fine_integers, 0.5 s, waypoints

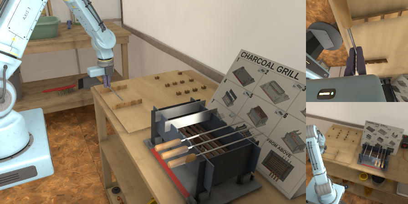R 462 236 70, 0 0 -100, 100 9 0, 3. Base. Camera 209 -739 510, 39 79 -47, 90 -44 1
46159,23611,6978,-21205,-23168,-7,347,0,0,0

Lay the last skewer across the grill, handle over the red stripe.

48885,5951,12848,-14892,-27633,-45,0,-9,5,1
